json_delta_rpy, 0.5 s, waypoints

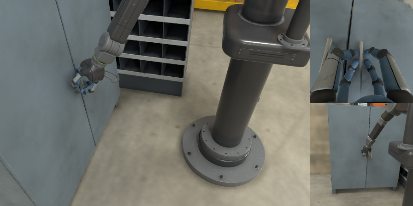R 677 240 580, 59 11 -80, 42 80 42, 25, tips 0 -21 146, 20 0 147, 0 20 147, -20 0 147. Camera 221 938 1252, 14 -70 -70, -98 -21 1

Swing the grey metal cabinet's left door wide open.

{"arm": {"position": {"x": 2.0, "y": 0.4, "z": 0.0}, "rotation": {"roll": 0.2, "pitch": -0.2, "yaw": 0.1}, "grip": 0.07, "thumb": {"thumb_x": 0.0, "thumb_y": 7.6, "thumb_z": 1.0}, "index": {"index_x": -9.6, "index_y": 0.0, "index_z": 0.1}, "middle": {"middle_x": 0.0, "middle_y": -9.6, "middle_z": 0.1}, "ring": {"ring_x": 10.1, "ring_y": 0.0, "ring_z": 0.1}}}
